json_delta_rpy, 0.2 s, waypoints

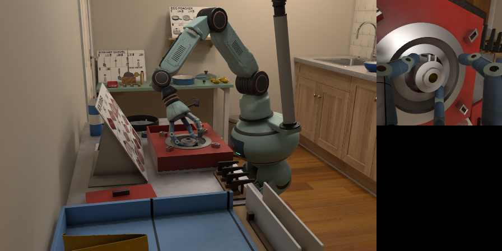R 367 291 85, -33 49 -81, 50 82 29, 73, tips 0 -45 147, 38 22 147, -39 23 147. Base. Camera 806 1535 535, -31 -91 -29, -95 32 0

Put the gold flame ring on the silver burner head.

{"arm": {"position": {"x": 0.6, "y": 0.8, "z": 8.0}, "thumb": {"thumb_x": 0.0, "thumb_y": -0.5, "thumb_z": 0.0}, "index": {"index_x": 2.0, "index_y": 1.0, "index_z": 0.0}, "middle": {"middle_x": 0.5, "middle_y": -0.4, "middle_z": 0.0}}, "base": {"forward": 0.1, "left": 0.1, "turn_left": 0.0}}
